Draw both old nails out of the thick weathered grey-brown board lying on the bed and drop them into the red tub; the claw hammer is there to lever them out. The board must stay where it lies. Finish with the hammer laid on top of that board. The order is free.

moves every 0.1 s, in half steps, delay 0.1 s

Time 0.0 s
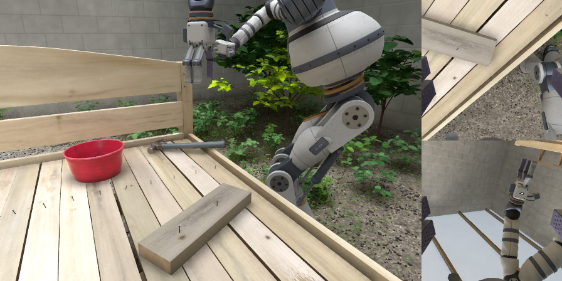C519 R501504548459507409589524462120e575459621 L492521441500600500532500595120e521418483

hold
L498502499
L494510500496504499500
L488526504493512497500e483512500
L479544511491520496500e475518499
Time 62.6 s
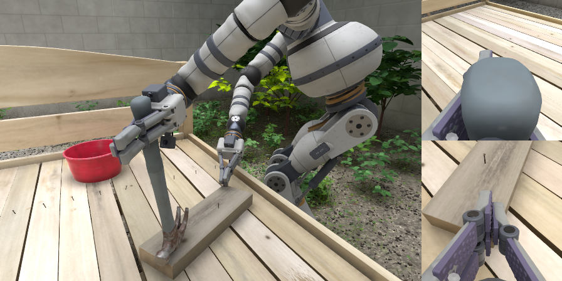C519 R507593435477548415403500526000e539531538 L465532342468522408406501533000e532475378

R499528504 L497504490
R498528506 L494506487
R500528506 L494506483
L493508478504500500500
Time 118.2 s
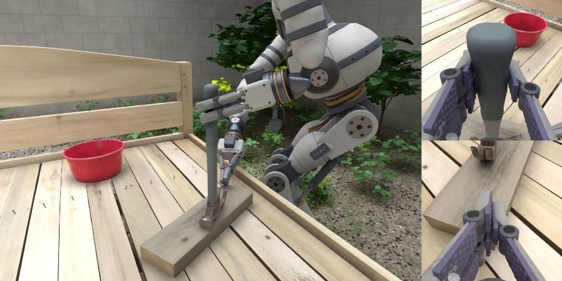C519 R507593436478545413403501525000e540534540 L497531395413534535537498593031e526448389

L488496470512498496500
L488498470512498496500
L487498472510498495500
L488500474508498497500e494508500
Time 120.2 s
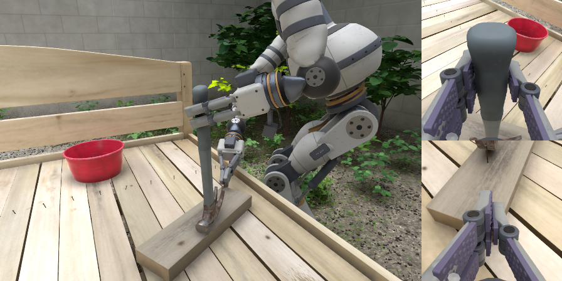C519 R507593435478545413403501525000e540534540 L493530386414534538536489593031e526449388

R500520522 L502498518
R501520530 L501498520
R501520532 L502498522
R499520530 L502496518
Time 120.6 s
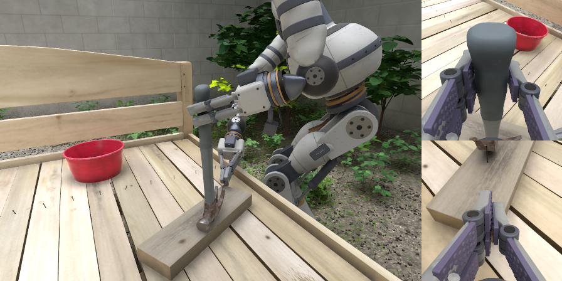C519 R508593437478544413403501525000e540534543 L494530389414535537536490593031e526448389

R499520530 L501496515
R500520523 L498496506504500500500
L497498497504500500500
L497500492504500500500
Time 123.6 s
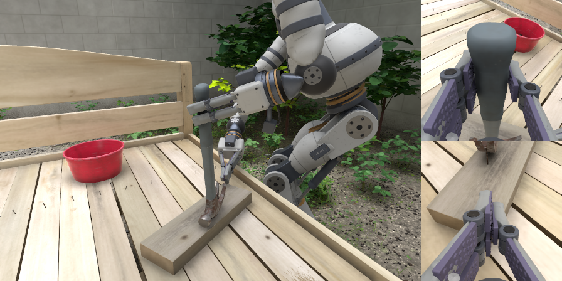C519 R508593440478542412403502524000e542537546 L494530390414534538536487592031e526448389

hold
hold
R501502498
hold
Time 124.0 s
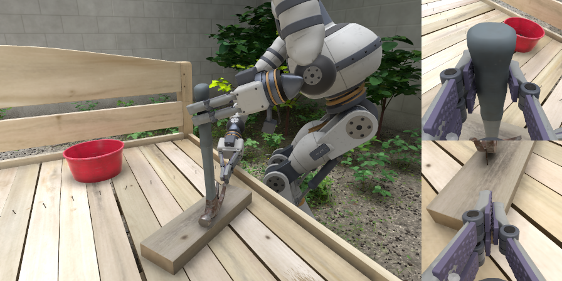C519 R508593440478542412403502524000e542537546 L493530390414534538536487592031e526448389

R501504498
R501510498
R500514500
R500518500
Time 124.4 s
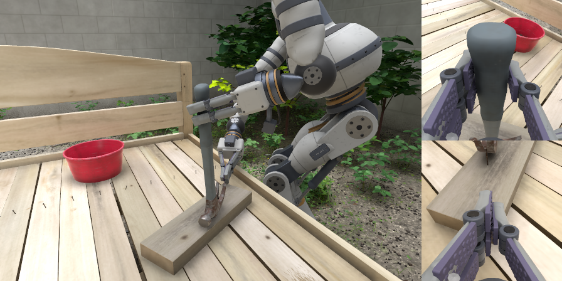C519 R508593440479541411403502524000e543537546 L493530390414534538536487592031e526448389

R500520500
hold
hold
hold
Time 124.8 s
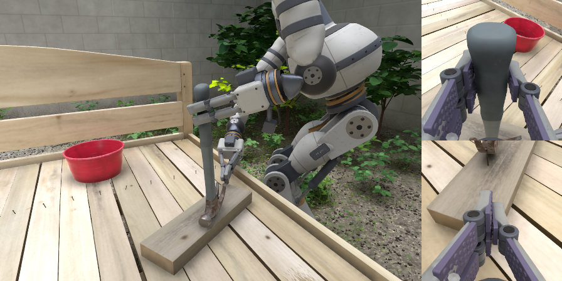C519 R508593440479540411403502524000e544538546 L493530390414534538536487592031e526448389

L498498495
L495496490
L494494487503500499500
L494492483504498500500
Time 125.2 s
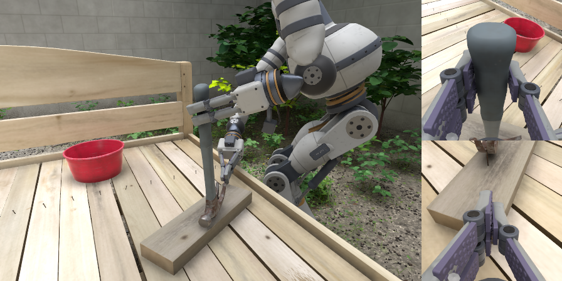C519 R508593440479540411403502524000e544538545 L493530389415534539537486592031e526448389

L494490483
L493488485504496500500
L493488485
hold
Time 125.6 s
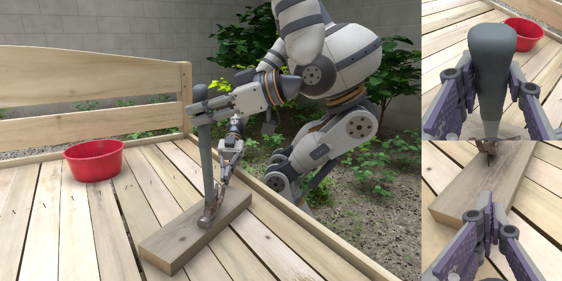C519 R508593439479539411403502524000e545539544 L493530388415534539537485592032e526448389

hold
hold
hold
hold
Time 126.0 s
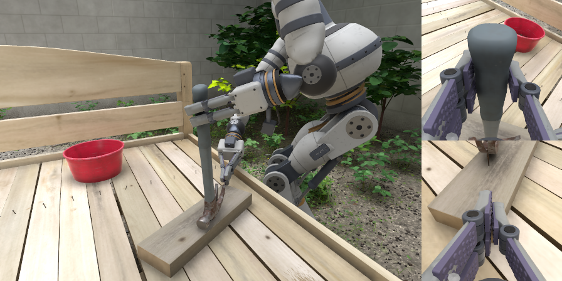C519 R508593439478539411403502524000e545539544 L493530388415535539536485592031e526448389

hold
hold
hold
hold
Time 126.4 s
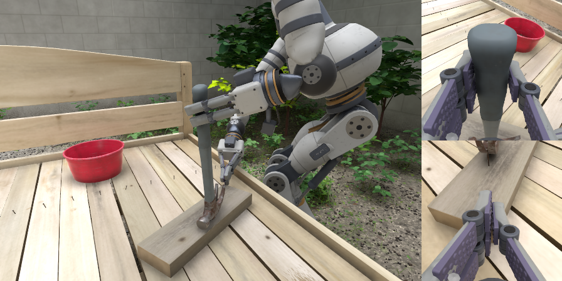C519 R508593439478539411403502524000e545539544 L493530388415535539536485592031e526448389

hold
hold
L496490488504498500500
L495488485506498500500
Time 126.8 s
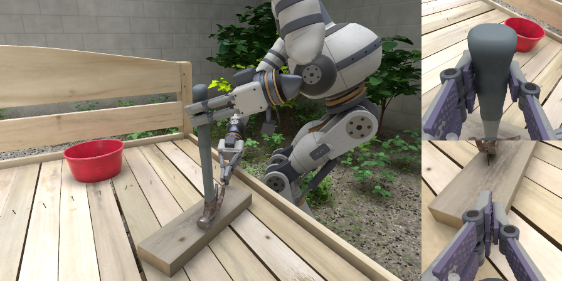C519 R508593439478539410403502524000e545539544 L493530387415535540537485592032e526448389

L494488483506496500500
L493488485506496500500
hold
hold
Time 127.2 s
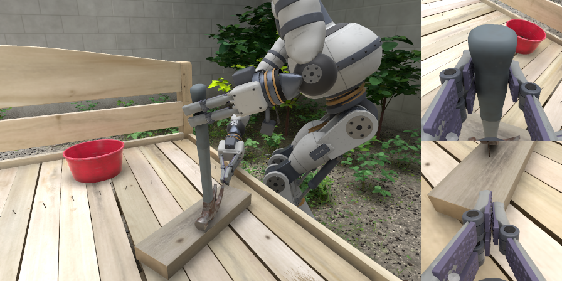C519 R508595440478540411403502524000e546540545 L492529385415534540536484592032e526448389

hold
hold
L500496500
R502490507 L501498503
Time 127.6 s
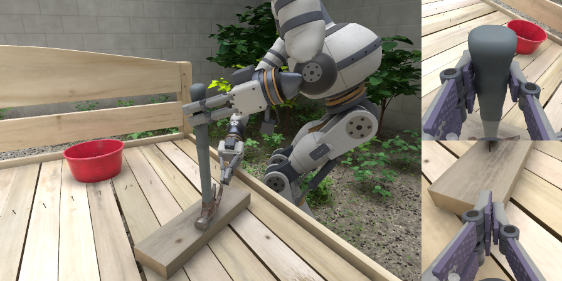C519 R508596440478542412403502524000e545539545 L491529385414534539535484592032e526448389

R507474520 L501504503500500500500
R511462532498504493500 L502506505497500503500
R516456538494508481500 L501506503494500504500
R519458535494512472500 L503506508492500503500
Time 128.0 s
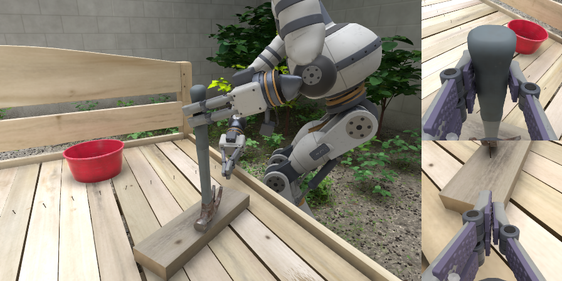C519 R510589446478542412404507528000e538533554 L492529386414533538536487593031e527449388

R519464529492514469500 L508506518488500504500
R517468523491514467500 L510508525486500503500
R517468523489514466500 L511508528486502503500
R515468523489516466500 L512508526489502502500
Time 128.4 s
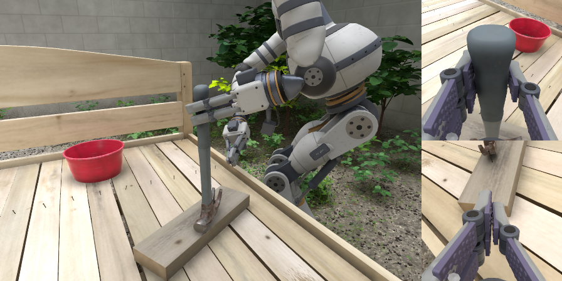C519 R514582452478542412412530537000e534528563 L493530391412533535536496593031e527448389

R515468523491516469500 L511506521493502502500
R515468523491516469500 L508504514496500500500
R516468525489514466500 L503504508e493502502
R516468525489514466500
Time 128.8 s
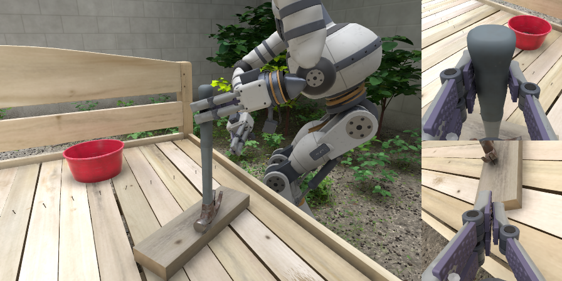C519 R517575457477541412427552543000e534525570 L495530394412533533535501594031e527448389

R515470523491516467500
R515468523491516469500
R515468523491514469500
R516470525489514466500
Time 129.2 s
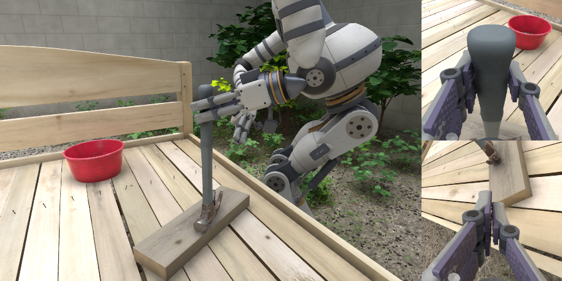C519 R521569462477541412446570547000e536523577 L495530394412533533536501593031e527448389

R517470523491516467500
R515468523491516469500
R515468523491516469500
R515470523491516469500
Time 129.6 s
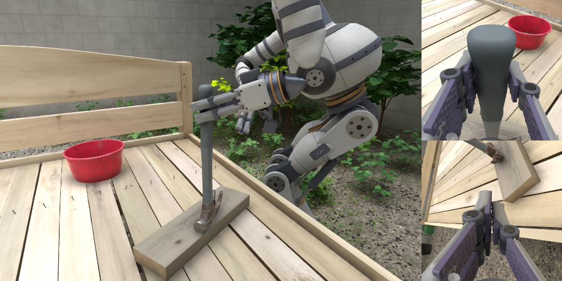C519 R524562468476541412470583547000e538522584 L495530394412533533536501593031e527448389

R517468523491516467500e522502532
R516468525491514467500
R516470525491514469500
R513470522490514470500
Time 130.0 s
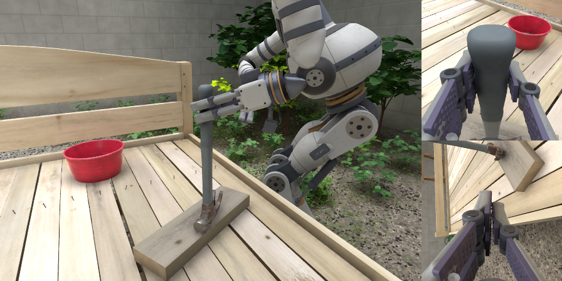C519 R527555473476541412495590543000e543521590 L495530394412533533536501593031e527448389

R513474518491514473500
R510478514493510478500
R510484514494508481500
R505488508496506488500
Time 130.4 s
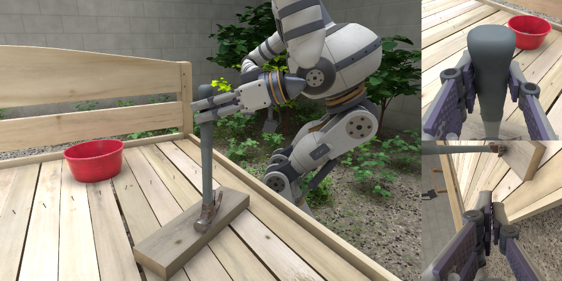C519 R530551477476540412515591538000e546521595 L495530394412533533536501593031e527448389

hold
R500498500
hold
hold
hold
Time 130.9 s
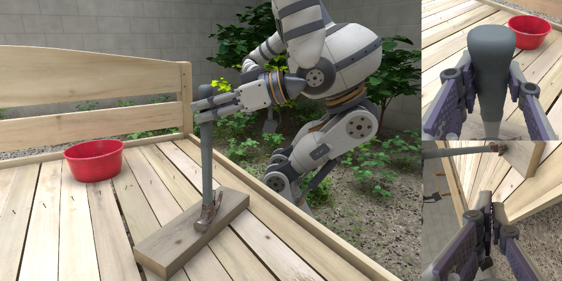C519 R530550477475540412517591537000e547521595 L495530394412533533536501593031e527448389

hold
L500506500501502498531
L500504500
hold
L502508501499500497500
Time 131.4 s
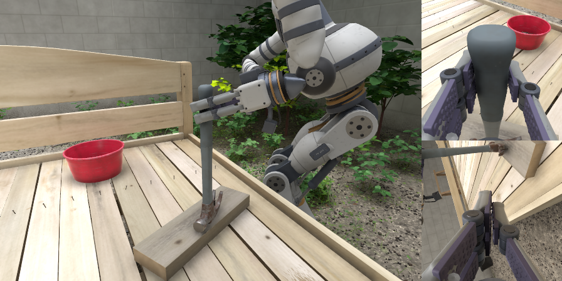C519 R530550477475540412517591537000e547521595 L495530394412533534536500593035e527448389

L502522501500500496500
L502544501498500495500
L501566498496500494500
L501580498495500492500
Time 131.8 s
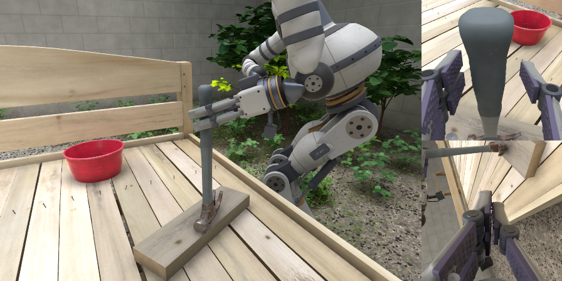C519 R530550477475540412517591537000e547521595 L495537394413536534536501593062e527454386

L502584501495500490500
L502586501495500490500e499562480
L503586499495500490500
L503584499493500489500
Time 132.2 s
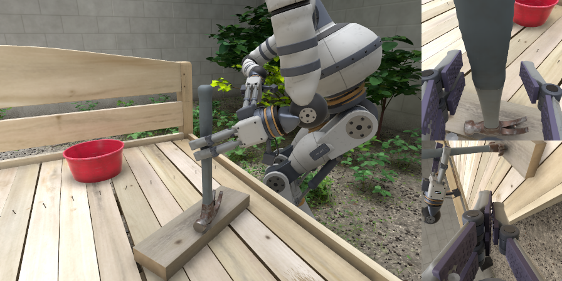C519 R530550477475540412517591537000e547521595 L495555394415542533537501593062e528467381

L503574499495500492500
L502566501495500492500
L503554499497498492500
L500540500496498494500
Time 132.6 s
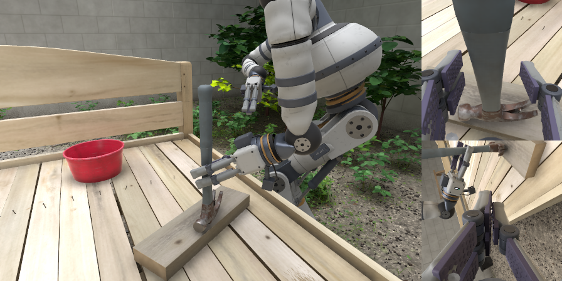C519 R530550477475540412517591537000e547521595 L495570394418547532538502593062e530477378

L501522498
L500508500499500497500
hold
L500500500
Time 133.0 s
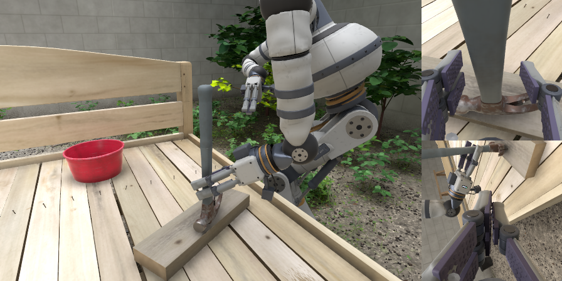C519 R530550477475540412517591537000e547521595 L495574394419549532537502593062e531479378

hold
L500500500500500500460
L500500500500500500460
L500500500500500500460
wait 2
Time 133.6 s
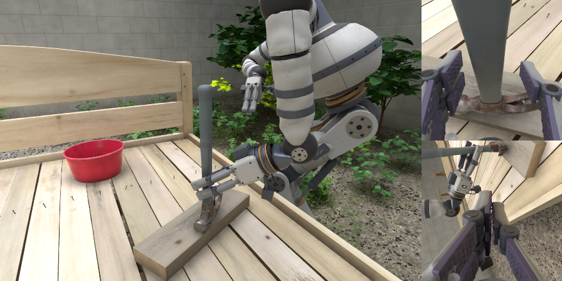C519 R530550477475540412517591537000e547521595 L495574394419549532537502593055e531479378

L500500500500500500460
L500500500500500500467
hold
hold
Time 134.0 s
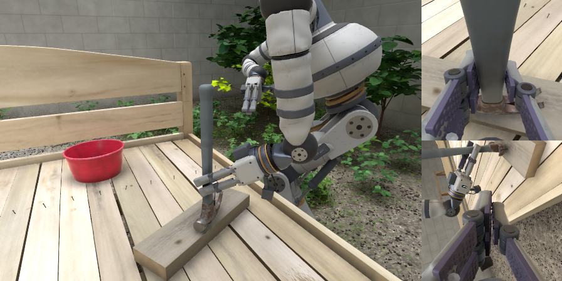C519 R530550477475540412517591537000e547521595 L495574394419549531537502593026e531479378

hold
hold
hold
hold
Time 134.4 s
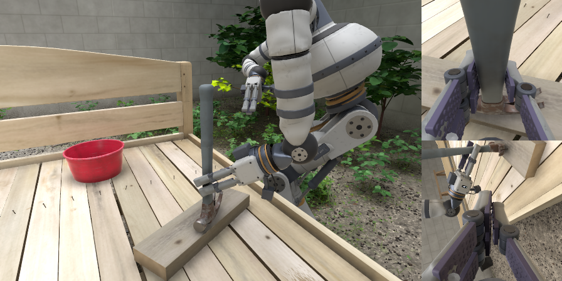C519 R530550477475540412517591537000e547521595 L495574394419549531537502593026e531479378

hold
R500500500500500500540 L503498508493500502500
R500500500500500500540 L506496517485500505500
R500500500500500500540 L508496524476502508500
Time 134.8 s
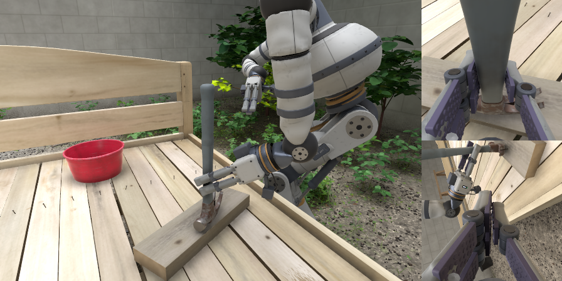C519 R530550477475540412517591537000e547521595 L496574395418549528536509593026e531479378

R500500500500500500540 L510496530470506510500
R500500500500500500540 L511496532467506513500
R502500501500500500540 L513496533467504513500
R502500501500500500540 L513498533467504513500
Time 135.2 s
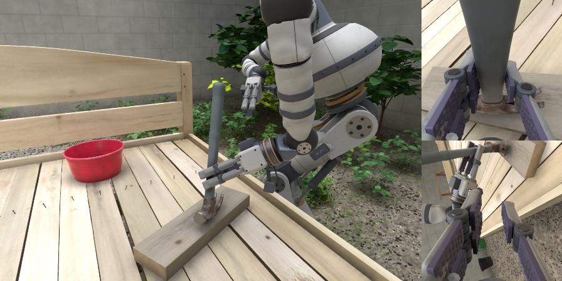C519 R530550477475540412517591537042e547521595 L498574401414547517536534587026e531482378

R500500500500500500523 L513500533466504515500
L514502531466504515500
R500500500 L516502532466504515500
L515504534469506514500
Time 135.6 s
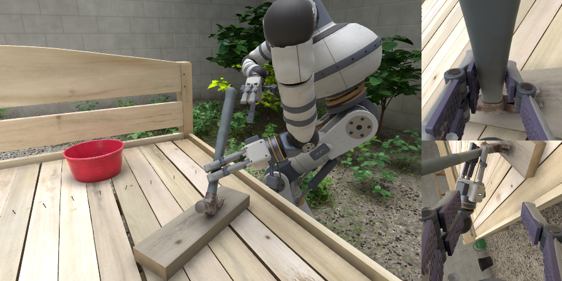C519 R530550477475540412517591537065e547521595 L501574408409541508533559574026e533492378

L513506533466504515500
L512506530466502515500
L513506528466502515500e522554509
L512506526469504514500
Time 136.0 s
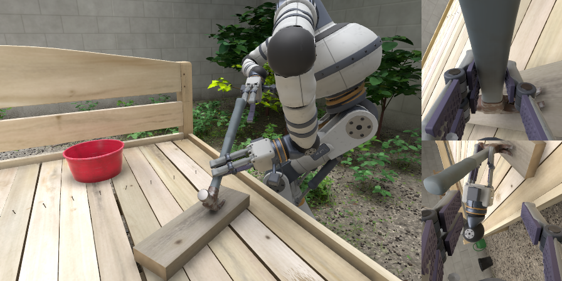C519 R530550477475540412517591537065e547521595 L504576414405531500526579556026e537504380

L511506521471502515500
L508506518474500512500
L506506517477500509500
L504504512485502507500
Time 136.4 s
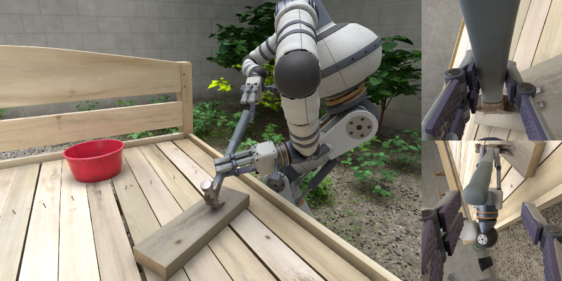C519 R530550477475540412517591537065e547521595 L506578418403523496519590539026e540513383

L503502508490502505500
L503500503495500502500
hold
hold
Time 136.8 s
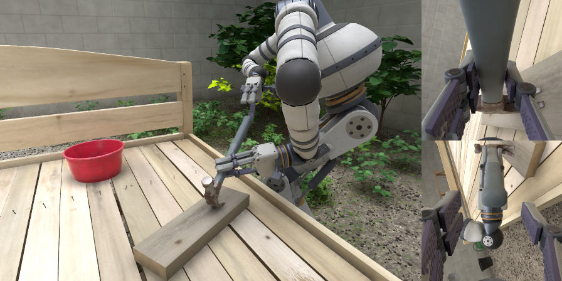C519 R530550477475540412517591537065e547521595 L506578419402520495517592535026e541515384

hold
hold
hold
hold
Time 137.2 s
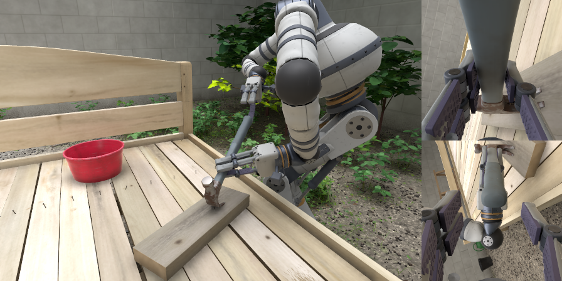C519 R530550477475540412517591537065e547521595 L506578419402520495517592535026e541515384

hold
hold
hold
hold
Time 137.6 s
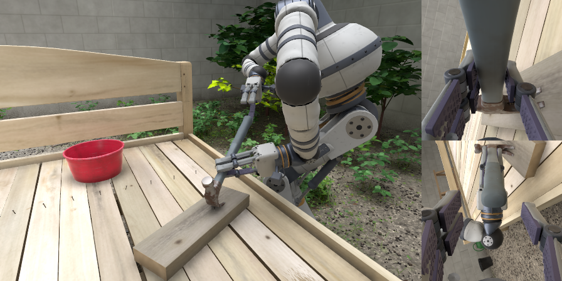C519 R530550477475540412517591537065e547521595 L506578419402520495517592535026e541515384

hold
hold
hold
hold
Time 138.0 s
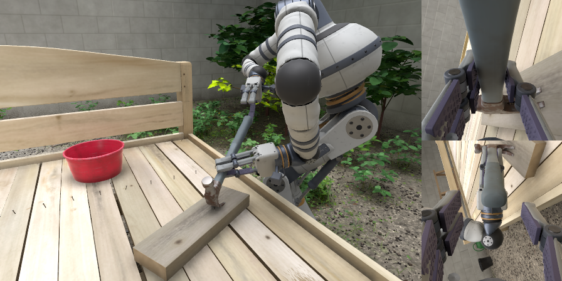C519 R530550477475540412517591537065e547521595 L506578419402520495517592535026e541515384

hold
hold
hold
hold
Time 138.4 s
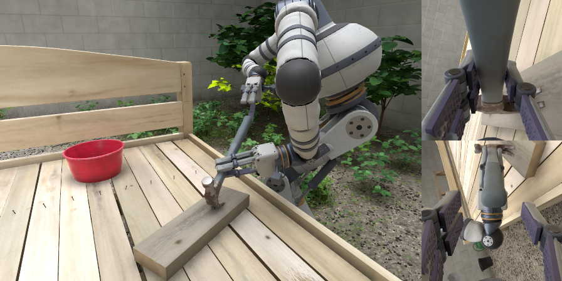C519 R530550477475540412517591537065e547521595 L506578419402520495517592535026e541515384

hold
hold
hold
hold
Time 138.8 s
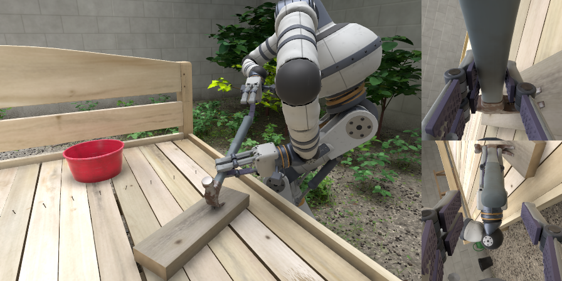C519 R530550477475540412517591537065e547521595 L506578419402520495517592535026e541515384

R496508488
R492516476
R490522464497500501500
R488526457
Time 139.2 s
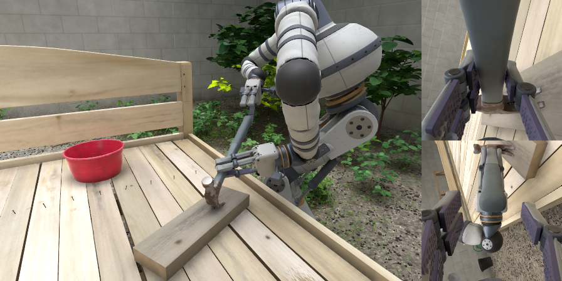C519 R529553472475540412517592536065e545524591 L506578419402520495517592535026e541515384

R486526452
R485522449500500500500
R489518455
R491516462
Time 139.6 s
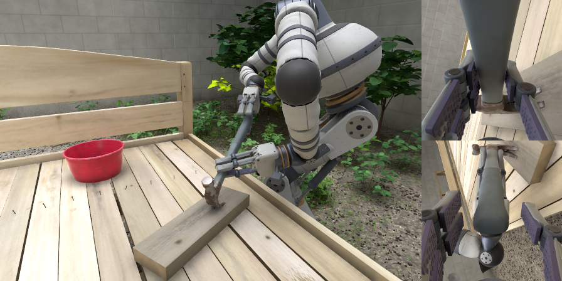C519 R526558462476539411516592536066e542529581 L506578419402520495517592535026e541515384

R491514469
R494510476
R497506486
hold
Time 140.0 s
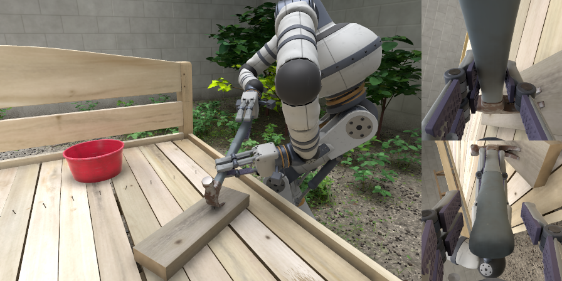C519 R524560457475539411517592536066e541530575 L506578419402520495517592535026e541515384

hold
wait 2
R500500500500500500460
R500500500500500500460
R500500500500500500460
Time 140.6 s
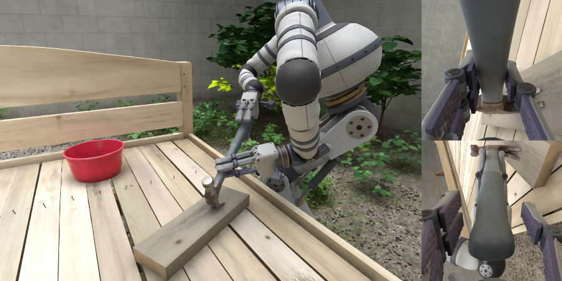C519 R524560457475539411517592536066e541530575 L506578419402520495517592535026e541515384

R500500500500500500460
R500500500500500500460
R500500500500500500490
R500500500500500500490
